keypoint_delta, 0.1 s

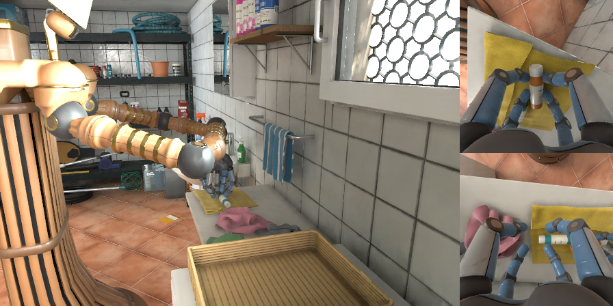R -59 517 1336, 0 100 0, 43 0 90, 58, tips 0 -39 179, 38 0 178, 0 38 179, -39 0 179. L -57 579 1526, 0 100 0, 13 0 99, 38, tips 0 29 178, 29 0 178, 1 -29 178, -30 1 178. Base. Camera 611, 0 25 97, 100 1 0

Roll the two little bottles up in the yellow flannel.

R500500500498500496502500504t500500500i500500500m500500500r500500500 L498500499500500485500500515t500494498i491504496m497509496r509496496
